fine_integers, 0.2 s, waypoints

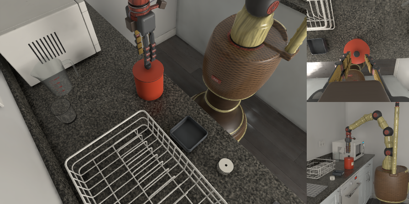R 562 -133 1136, -1 0 -100, -7 -100 0, 48. Base. Camera 888 324 1666, -33 -43 -84, -75 66 -4
56193,-13252,113602,31373,-1056,-108,4802,0,0,0

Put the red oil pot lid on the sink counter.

56193,-13179,113447,31381,-1062,-138,4805,1,0,1
